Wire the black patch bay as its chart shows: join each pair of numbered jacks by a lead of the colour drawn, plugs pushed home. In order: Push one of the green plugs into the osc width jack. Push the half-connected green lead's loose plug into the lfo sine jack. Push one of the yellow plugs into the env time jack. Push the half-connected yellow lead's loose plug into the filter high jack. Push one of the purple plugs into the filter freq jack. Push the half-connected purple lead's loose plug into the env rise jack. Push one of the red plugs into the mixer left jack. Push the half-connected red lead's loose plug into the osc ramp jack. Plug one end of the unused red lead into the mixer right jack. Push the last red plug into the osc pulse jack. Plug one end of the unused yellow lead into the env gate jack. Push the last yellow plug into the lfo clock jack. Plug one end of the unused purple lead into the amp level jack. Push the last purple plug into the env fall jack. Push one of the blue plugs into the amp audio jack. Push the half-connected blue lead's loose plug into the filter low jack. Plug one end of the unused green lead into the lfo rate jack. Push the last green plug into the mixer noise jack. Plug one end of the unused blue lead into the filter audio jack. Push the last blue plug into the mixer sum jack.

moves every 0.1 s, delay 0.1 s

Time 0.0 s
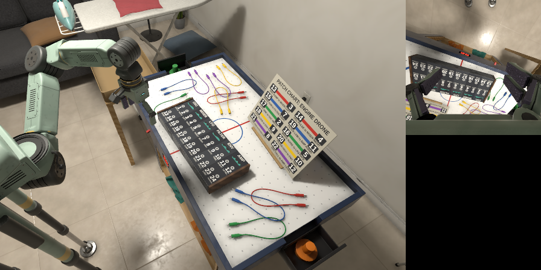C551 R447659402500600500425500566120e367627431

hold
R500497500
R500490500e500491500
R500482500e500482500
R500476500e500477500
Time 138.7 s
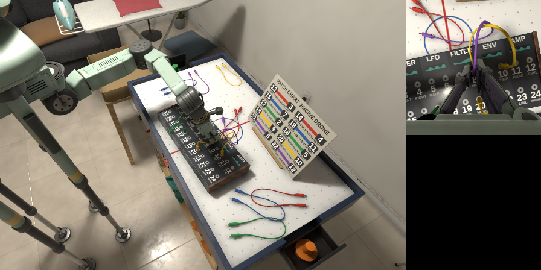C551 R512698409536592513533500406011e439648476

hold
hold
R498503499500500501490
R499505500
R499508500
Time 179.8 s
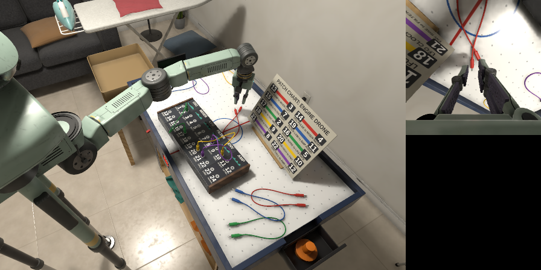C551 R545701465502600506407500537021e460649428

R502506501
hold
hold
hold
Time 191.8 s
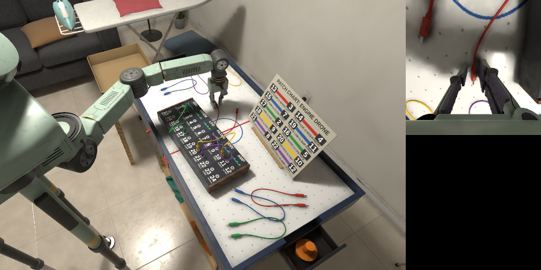C551 R518716477500600500407500464023e434659444

hold
hold
hold
R500500500500500500496
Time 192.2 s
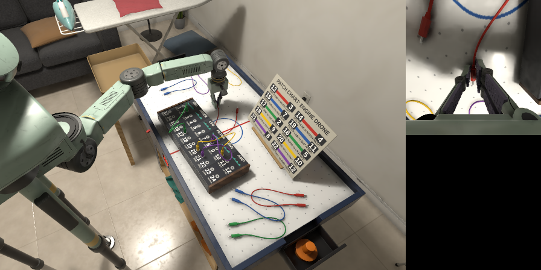C551 R518717477500600500407500464011e434659444

R500500500500500500504
hold
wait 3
R500492500
R500483500500499499500
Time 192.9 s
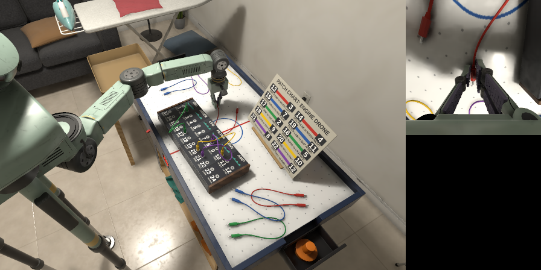C551 R518716477500600500407500464010e434659444

R499469500499496496500
R499458501499492493500e486488505
R499445501498487489500
R499437500497481485500
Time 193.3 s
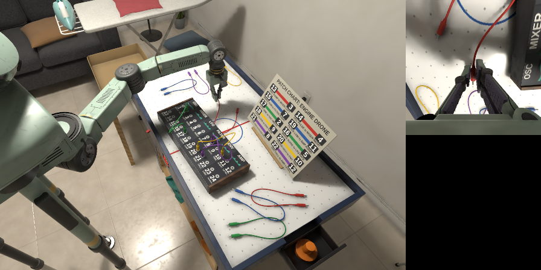C551 R518702477507600500410506457010e431655445

R498436499495477482500
R496438498493474480500
R490451491490474480500
R483462482489474480500
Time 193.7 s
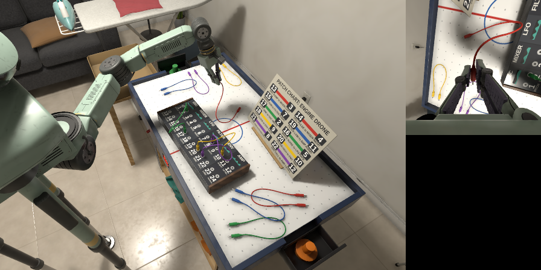C551 R517677476533594499433523429010e418648448

R474477470487475482500
R467489461485476483500
R463500455483477484500e439543494
R463507455482479484500e443551487
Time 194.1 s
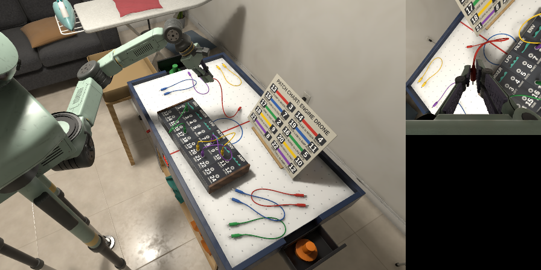C551 R505668463557582500470521407010e394656449

R469520461483483484500
R478528470486488485500
R489523482491493490500
hold
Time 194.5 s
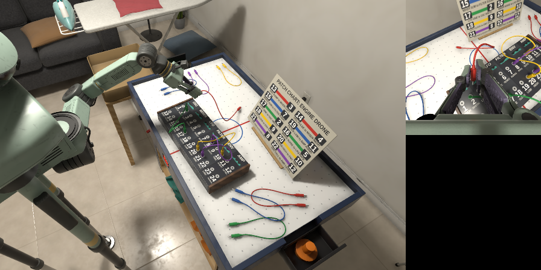C551 R494675448574567499495504400010e373678442

R500501499
hold
hold
hold
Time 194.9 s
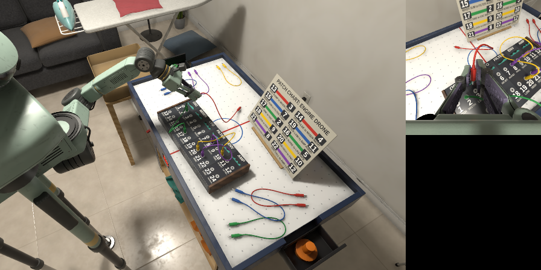C551 R493676448574567499496503400010e371682440

Re492487501
Re485473502
Re483464502
Re482464500
